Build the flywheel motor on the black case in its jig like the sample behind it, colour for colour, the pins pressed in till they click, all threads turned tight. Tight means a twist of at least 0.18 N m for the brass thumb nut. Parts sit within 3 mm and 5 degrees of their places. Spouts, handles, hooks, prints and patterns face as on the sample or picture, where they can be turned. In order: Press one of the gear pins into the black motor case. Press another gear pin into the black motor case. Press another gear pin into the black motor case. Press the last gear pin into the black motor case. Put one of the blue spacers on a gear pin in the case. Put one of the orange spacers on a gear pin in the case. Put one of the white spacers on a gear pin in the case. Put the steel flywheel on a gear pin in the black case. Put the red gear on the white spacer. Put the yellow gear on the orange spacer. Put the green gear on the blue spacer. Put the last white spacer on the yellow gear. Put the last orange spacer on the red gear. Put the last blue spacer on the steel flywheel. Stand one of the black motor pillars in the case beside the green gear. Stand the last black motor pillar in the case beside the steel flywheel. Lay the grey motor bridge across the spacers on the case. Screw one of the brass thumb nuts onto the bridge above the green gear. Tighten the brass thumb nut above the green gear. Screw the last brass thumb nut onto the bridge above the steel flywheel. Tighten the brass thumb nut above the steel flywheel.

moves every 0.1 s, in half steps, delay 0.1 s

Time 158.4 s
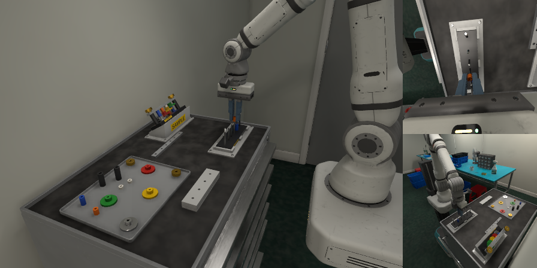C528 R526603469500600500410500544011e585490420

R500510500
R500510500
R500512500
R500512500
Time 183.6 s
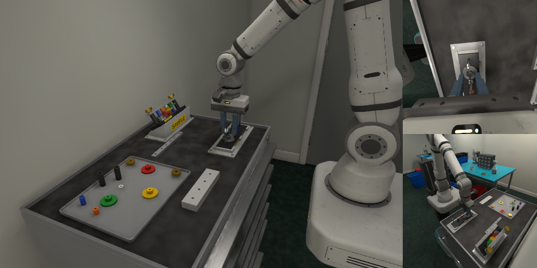C528 R520607456500600500410500544026e582490418

R452438473
R428470461
R417498451
R412518448
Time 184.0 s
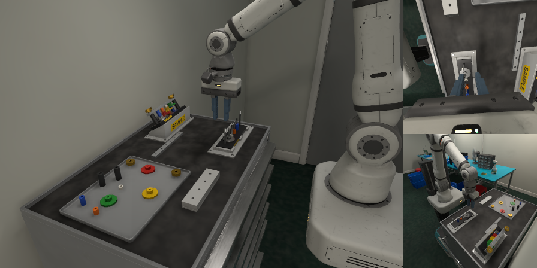C528 R511594451500600501410500544026e583490415

R412526448499498502500
R413530450
R413530450
R413532450
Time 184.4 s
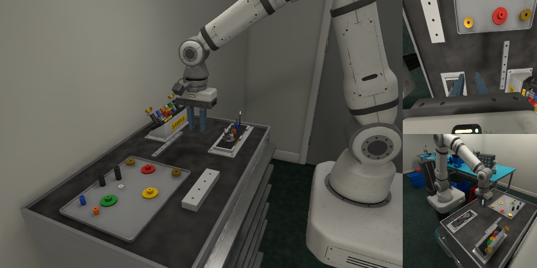C528 R492598440500600501410500543026e569494416

R413532450
R413530450
R415530451
R422532453
